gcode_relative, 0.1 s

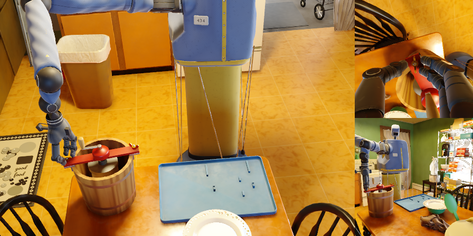R 761 -586 276, 1 0 -100, -98 20 -1, 28, tips 0 -26 176, 15 25 178, -15 24 178. Base. Camera 1951 -16 1436, -77 -8 -63, -6 100 -5

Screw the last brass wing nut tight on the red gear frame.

G91 G1 X0.0 Y0.0 Z0.0 A0.0 B0.0 C0.0 S19.2
M100 (thumb) 0.0 3.6 -2.0
M100 (index) 0.0 -0.9 -1.0
M100 (middle) 0.0 -2.9 -2.0
